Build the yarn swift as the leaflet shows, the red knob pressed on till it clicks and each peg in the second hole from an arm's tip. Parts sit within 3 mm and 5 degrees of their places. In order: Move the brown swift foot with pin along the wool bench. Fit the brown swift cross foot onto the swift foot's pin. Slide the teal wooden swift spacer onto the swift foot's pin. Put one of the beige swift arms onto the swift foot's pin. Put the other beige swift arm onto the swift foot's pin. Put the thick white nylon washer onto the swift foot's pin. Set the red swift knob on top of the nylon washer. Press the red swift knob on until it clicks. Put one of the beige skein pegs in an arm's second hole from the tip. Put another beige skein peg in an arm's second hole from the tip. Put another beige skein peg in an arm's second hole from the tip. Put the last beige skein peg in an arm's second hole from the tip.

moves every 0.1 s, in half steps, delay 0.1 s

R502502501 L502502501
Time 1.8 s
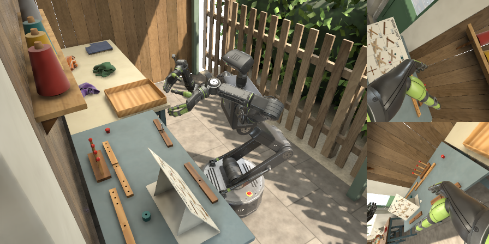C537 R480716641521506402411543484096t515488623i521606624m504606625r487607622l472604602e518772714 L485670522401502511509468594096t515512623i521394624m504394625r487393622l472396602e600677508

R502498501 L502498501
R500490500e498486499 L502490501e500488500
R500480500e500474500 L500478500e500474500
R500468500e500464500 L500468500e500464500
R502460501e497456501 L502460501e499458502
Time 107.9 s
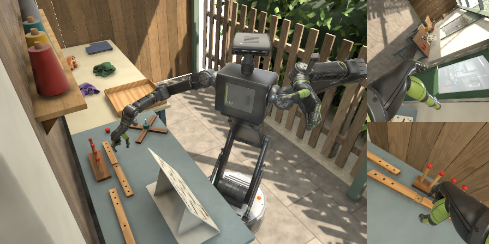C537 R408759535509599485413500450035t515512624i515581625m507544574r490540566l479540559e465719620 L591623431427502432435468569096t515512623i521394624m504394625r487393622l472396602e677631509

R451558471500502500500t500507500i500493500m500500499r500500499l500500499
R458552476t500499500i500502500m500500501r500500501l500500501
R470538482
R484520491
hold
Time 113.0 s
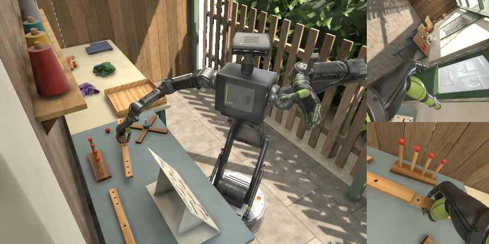C537 R409764561504598480403499476014t515530624i515574625m506545563r490542556l478542551e476719640 L591623431427502432435468569096t515512623i521394624m504394625r487393622l472396602e677631509

R542482595500524498500
R542482595500524500500
R542482593500524500500
R544482591500524498500e576510539
R544482593500524498500e577506537
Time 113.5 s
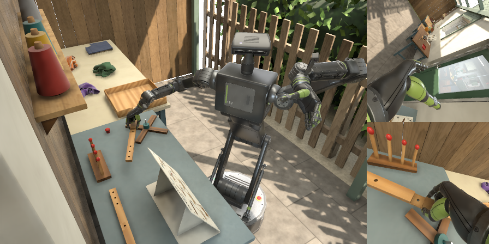C537 R420758586499598478400499499014t515530624i515574625m506545563r490542556l478542551e496724655 L591623431427502432435468569096t515512623i521394624m504394625r487393622l472396602e677631508

R544482593498522498500e580504532
R544482593498522500500e581508524
R543488589500524500500e581526506
R540496584500522498500e577528498
R532510565500516498500e563514499
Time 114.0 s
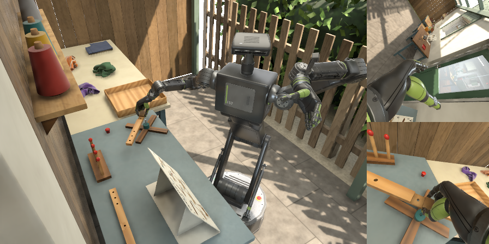C537 R432753611494597478402499520014t515530624i515574625m506545563r490542556l478542551e518728662 L592623431427502432435468569096t515512623i521394624m504394625r487393622l472396602e677631509

R520528539500510498500e545508499
R510530516
R501518504500502500500
hold
R500500498
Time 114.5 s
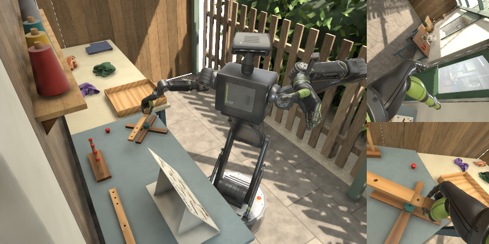C537 R436758620493597477404500529014t515530624i515574625m506545563r490542556l478542551e529731661 L592623431427502431435468569096t515512623i521394624m504394625r487393622l472396602e677631509

hold
hold
hold
hold
hold
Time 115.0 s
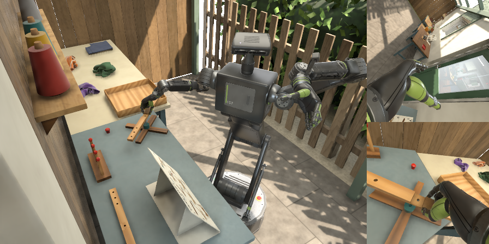C537 R436758620493597477404500529014t515530624i515574625m506545563r490542556l478542551e529731661 L592623431427502431435468569096t515512623i521394624m504394625r487393622l472396602e677631509

hold
hold
hold
R500502498
hold
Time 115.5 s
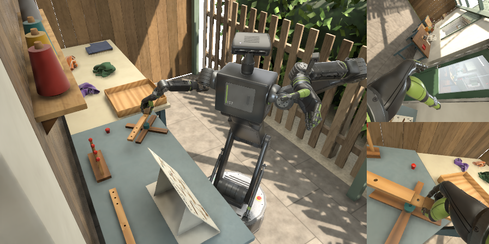C537 R436758620493597477404500529014t515530624i515574625m506545563r490542556l478542551e529731661 L592623431427502432435468569096t515512623i521394624m504394625r487393622l472396602e677631509

hold
hold
R500502492496500503500
R503504483495498503500
R502504481495498503500t507540480r500501500
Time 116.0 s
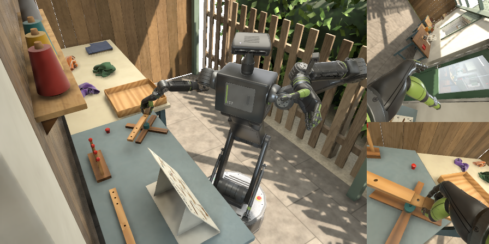C537 R436758620493597476404500529014t515530624i515574625m506545563r490542556l478542551e529731660 L592623431427502431435468569096t515512623i521394624m504394625r487393622l472396602e677631509

R503504483495498505500
R502504489
R501502496498500500500
hold
hold
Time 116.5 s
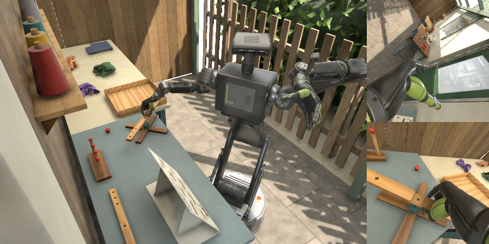C537 R436759616491596473404498527015t516530624i515573625m506545563r490543556l478542551e530733659 L592623431427502431435468569096t515512623i521394624m504394625r487393622l472396602e677631509

hold
hold
hold
hold
hold
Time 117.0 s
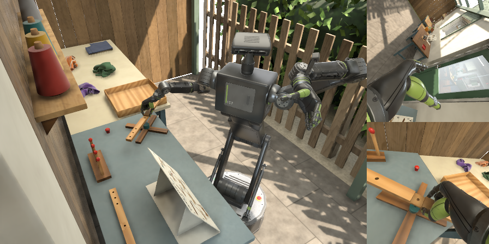C537 R436759616491596473404498528015t516530624i515573625m506545563r490543556l478542551e530733659 L592623431427502431435468569096t515512623i521394624m504394625r487393622l472396602e677631509

R502502500
R504504499500498502500
R504504499500496502500
R500504500500498500500
R498506500
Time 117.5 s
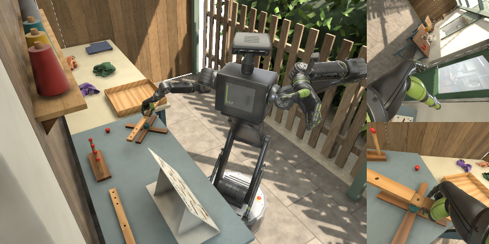C537 R437759616490596473403498526015t516530624i515573625m506545563r490543556l478542551e531733659 L592623431427502431435468569096t515512623i521394624m504394625r487393622l472396602e677631509

hold
R498504498
R498504498t504540480
R500506500
R500506500
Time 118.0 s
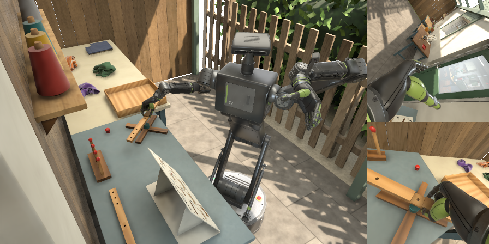C537 R436760617491596473403498526015t516530624i515573625m506545563r490543556l478542551e531733659 L592623431427502432435468569096t515512623i521394624m504394625r487393622l472396602e677631509

R500506500
R500508498
R500510498
R502512498
R502512500
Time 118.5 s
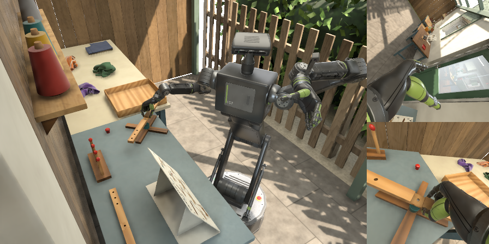C537 R436762617491596473404498526014t515530624i515574625m506545563r490543556l478542551e532734658 L592623431427502431435468569096t515512623i521394624m504394625r487393622l472396602e677631509

R500510500
R500510500
R502512500
R502512500
R500512498
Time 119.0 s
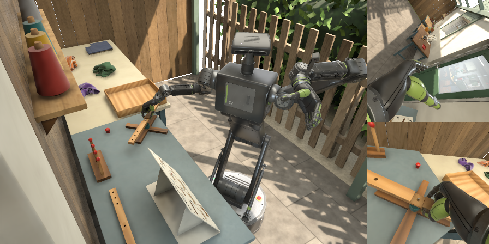C537 R436765617491596473403498526014t515530624i515574625m506545563r490543556l478542551e533735658 L592623431427502431435468569096t515512623i521394624m504394625r487393622l472396602e677631509

R500512498
R500510500
R500510500
R500510498
R500510498
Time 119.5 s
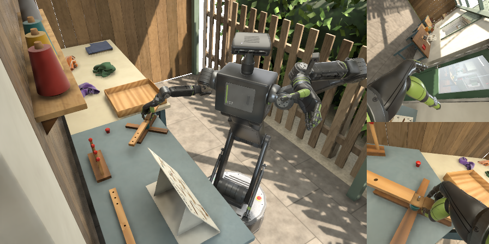C537 R436768617491596473403498526014t515530624i515574625m506545563r490543556l478542551e534736657 L592623431427502431435468569096t515512623i521394624m504394625r487393622l472396602e677631509

R500510498
R500510500
R502510500
R502508498
R500510498
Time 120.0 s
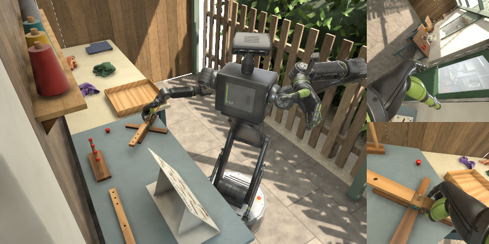C537 R436770617490596473404498526014t515530624i515574625m506545563r490543556l478542551e534737656 L592623431427502432435468569096t515512623i521394624m504394625r487393622l472396602e677631509

R500500498
hold
hold
hold
R500502500
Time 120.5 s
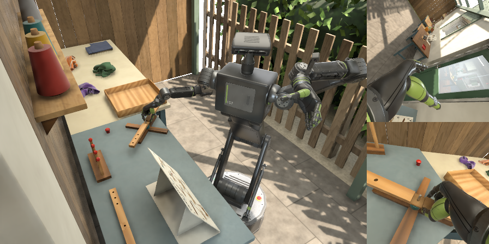C537 R436770617491596473404498526014t515530624i515574625m506545563r490543556l478542551e534737656 L592623431427502432435468569096t515512623i521394624m504394625r487393622l472396602e677631509

hold
Rt503522493i503476493
R500504498t499500500i500499500
Rt500498500i500502500
Rt500497499i500504500
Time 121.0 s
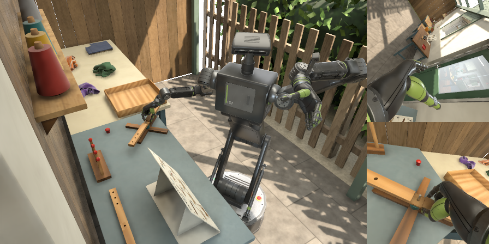C537 R436770617490596473404498526016t515528624i515574625m506545563r490543556l478542551e534737656 L592623431427502431435468569096t515512623i521394624m504394625r487393622l472396602e677631509

Rt500489500i500506500m500499503r500499502l500499501
Rt500488500i500506500m500499507r500497503l501498505
Rt500492500i500502500m500499508r500498506l500499503
Rt500498500i500496500m500500506r500499504l501498505
R500486500m500500505l500500503
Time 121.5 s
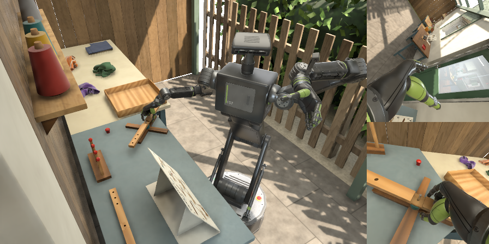C537 R436770617490596473403498526031t515517624i515581625m506543569r490540559l478541554e534737656 L592623431427502432435468569096t515512623i521394624m504394625r487393622l472396602e677631509

R501460504i500496500r500500502
R501436504r500500502l500500502
R501416504m500500501r500500502
R500418502r500500502
R500434500r500500502l501500501
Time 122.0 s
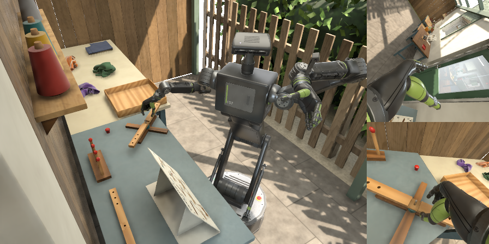C537 R437757618490596473404498526028t515517624i515576625m506543574r490540564l478540558e531733660 L592623431427502431435468569096t515512623i521394624m504394625r487393622l472396602e677631509

R500460498r500500502e480496502
R500484498
Rl500499501
hold
hold
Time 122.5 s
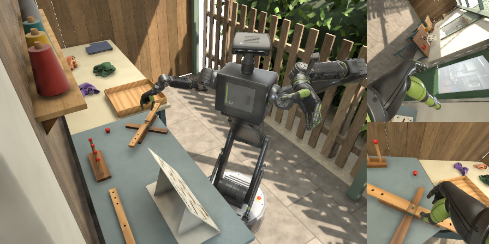C537 R437747618491596473403498526028t515517624i515576625m506543574r490540566l478539560e528731661 L592623431427502432435468569096t515512623i521394624m504394625r487393622l472396602e677631509

hold
B500500501
B503497507
B507493520
B513488535
B518484547
R493506497 B522481557
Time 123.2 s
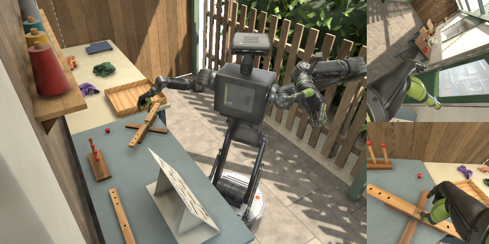C537 R432746609492596472402498520028t515517624i515576625m506543574r490540566l478539560e519731656 L597623431431502427431468565096t515512623i521394624m504394625r487393622l472396602e677631513

B524479565
B526477571
B527477572
B527477571
B525478567
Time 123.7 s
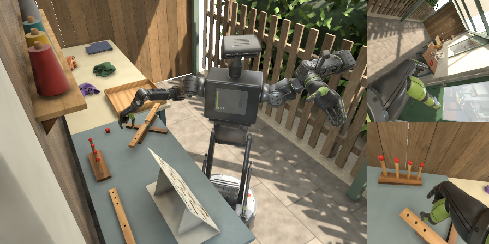C537 R411747563499596471400498495028t515517624i515576625m506543574r490540566l478539560e485731631 L616623432451502413417468546096t515512623i521394624m504394625r487393622l472396602e673631532

B523480560
B519484550
B514487538
B509492525
B504497511
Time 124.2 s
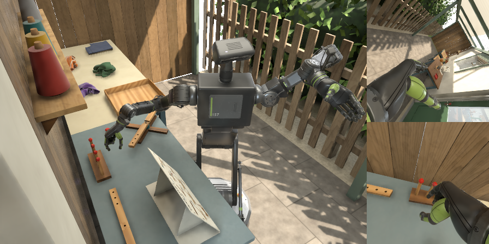C537 R404747521506596472403498474028t515517624i515576625m506543574r490540566l478539560e461731604 L631623436471502404409468527096t515512623i521394624m504394625r487393622l472396602e667631546

hold
hold
hold
hold
hold
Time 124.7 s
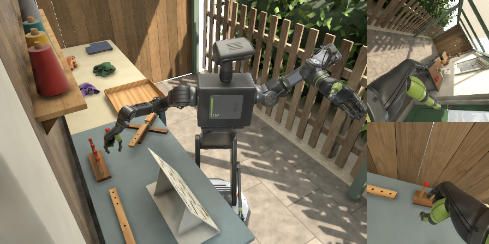C537 R404747518506596472404498473028t515517624i515576625m506543574r490540566l478539560e460731601 L633623437473502404409468525096t515512623i521394624m504394625r487393622l472396602e666631547

hold
hold
hold
R506506477t500497500i500503500
R511508449498498499500
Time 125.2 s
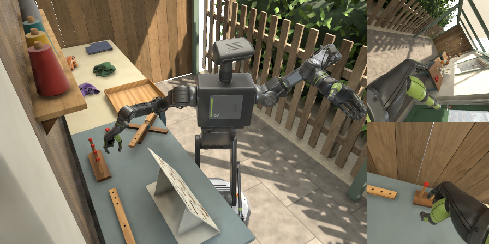C537 R404747517506596472404498473028t515517624i515576625m506543574r490540566l478539560e460731601 L633623437473502404409468525096t515512623i521394624m504394625r487393622l472396602e666631547

R517510426494496498500
R520510412493494495500
R521508404491492495500
R522506402491492497500e456506442
R523506402491494497500e459504441
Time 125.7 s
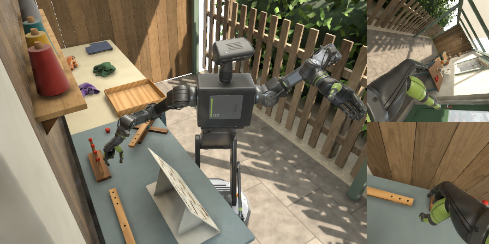C537 R409749495510594467405499468032t515514624i515579625m506543574r490540566l478539560e451735589 L633623437473502404409468525096t515512623i521394624m504394625r487393622l472396602e666631547

R523506404489494494500e465506437
R523506404489492494500e468506434
R523506402489492496500e471504433
R523506402491492497500
R523506402491492497500
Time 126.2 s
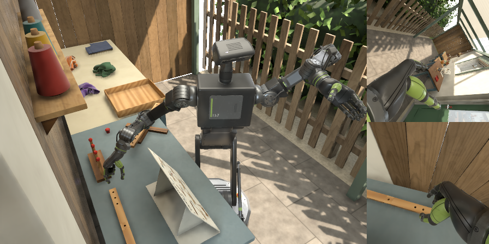C537 R415750471516590460407500462032t515514624i515579625m506543574r490540566l478539560e441736571 L633623437473502404409468525096t515512623i521394624m504394625r487393622l472396602e666631547

R525506405489492496500
R524510407489492496500
R521528414491494495500
R519548426493496495500
R516568448
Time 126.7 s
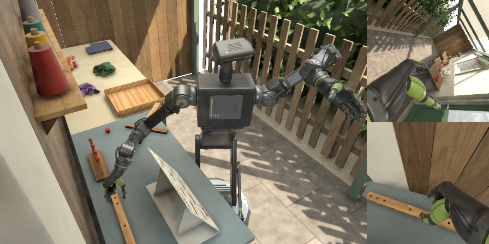C537 R422754443523586454410500456032t515514624i515579625m506543574r490540566l478539560e438737551 L633623436473502404409468525096t515512623i521394624m504394625r487393622l472396602e666631547

R513580469497498501500e525522483
R511570481
R508550488
R506526494
hold
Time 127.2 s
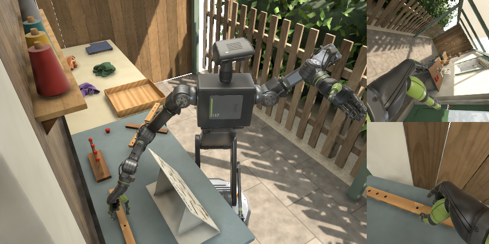C537 R425770435524585453411500455032t515514624i515579625m506543574r490540566l478539560e444743545 L633623436473502404409468525096t515512623i521394624m504394625r487393622l472396602e666631547

hold
hold
R499502502
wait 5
R501500504
hold
hold
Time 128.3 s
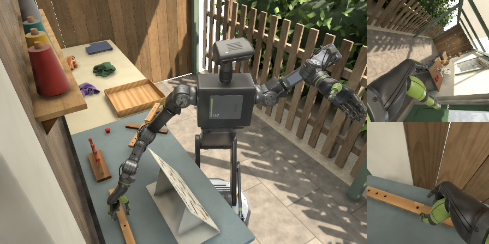C537 R425770435523585453411500455032t515514624i515579625m506543574r490540566l478539560e445743545 L633623436473502404409468525096t515512623i521394624m504394625r487393622l472396602e666631547

hold
R503524503
R507546505500502500500
R509552505
R505544504500502500500
